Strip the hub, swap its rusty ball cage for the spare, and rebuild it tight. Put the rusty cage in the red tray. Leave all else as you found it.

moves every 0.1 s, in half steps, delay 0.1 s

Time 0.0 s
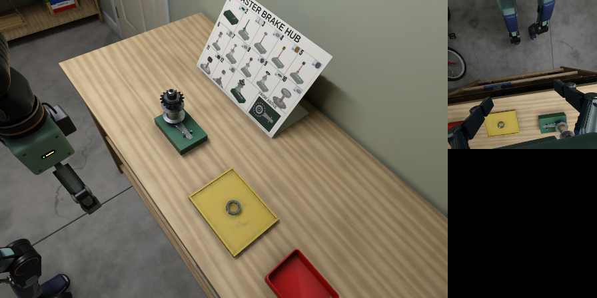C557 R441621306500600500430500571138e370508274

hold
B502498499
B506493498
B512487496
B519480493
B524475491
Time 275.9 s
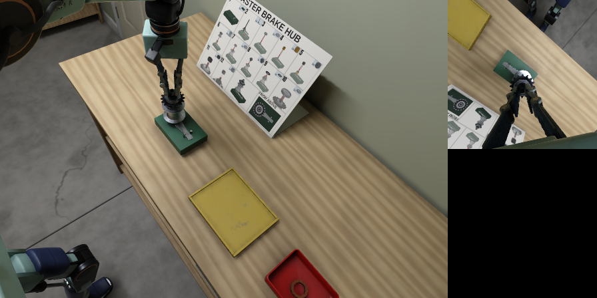C557 R477637386500600500400500506016e447537309

R500502500500602500500
R500502500500596500500
R500500500500560500500
hold
hold
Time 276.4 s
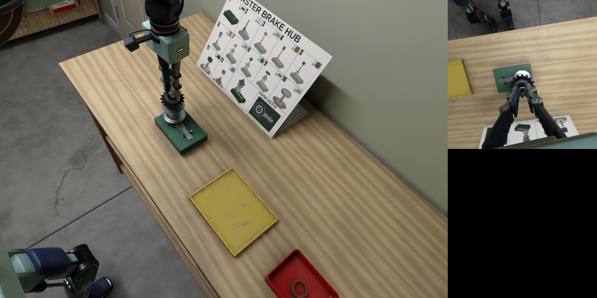C557 R477637386500600500430500571018e441535312

R502500500500502500500
R502500500500502500511
hold
hold
hold
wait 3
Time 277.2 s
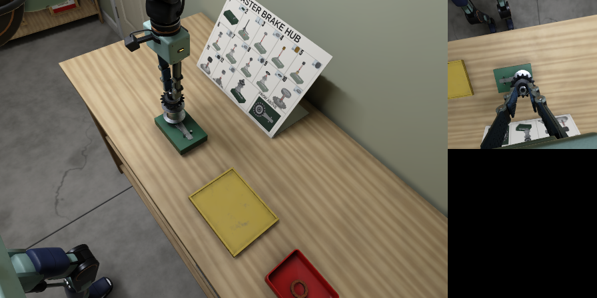C557 R477637386500600500430500572029e441535312

hold
R498498500
R498482500
R498460499500500500540
R490434492500500500540
R479422483500500500540
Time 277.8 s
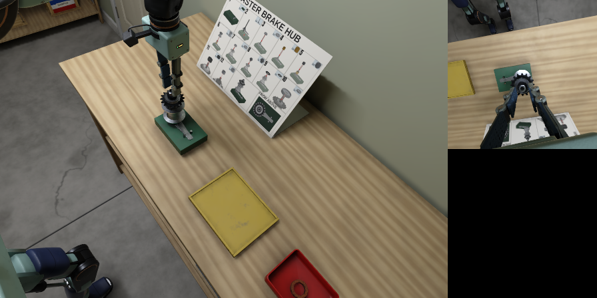C557 R477633386500600500430500572029e440534311

R472440478500500500540
R472468480500500500540
R484490487498500500540
R495498495498500500540
R500500500498500500540
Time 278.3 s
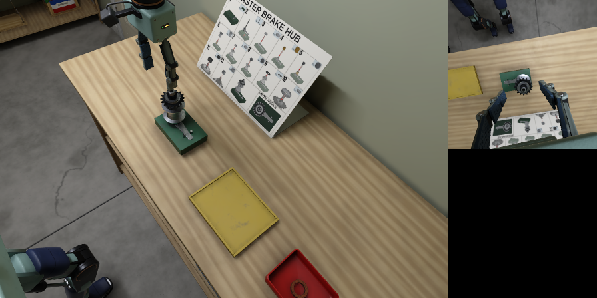C557 R471620382501600501430500572091e435525305

R500500500500500502533
hold
R502500500500500500500
hold
hold
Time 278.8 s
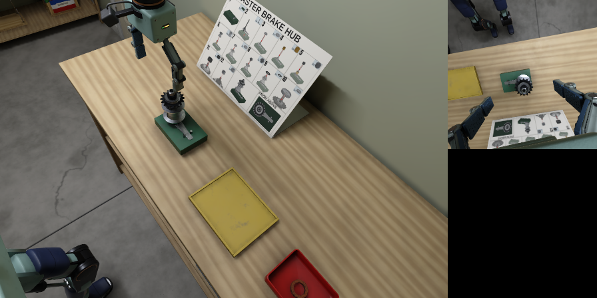C557 R471620382500600500431500572138e435526305

hold
hold
hold
hold
hold
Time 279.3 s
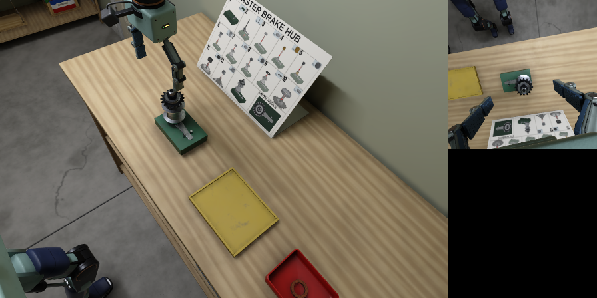C557 R471620382500600500431500572138e435526305

hold
hold
hold
hold
hold
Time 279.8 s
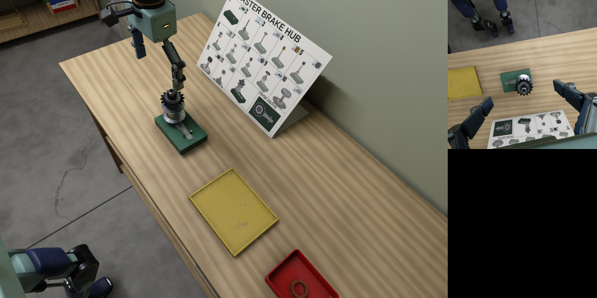C557 R471620382500600500431500572138e435526305

done
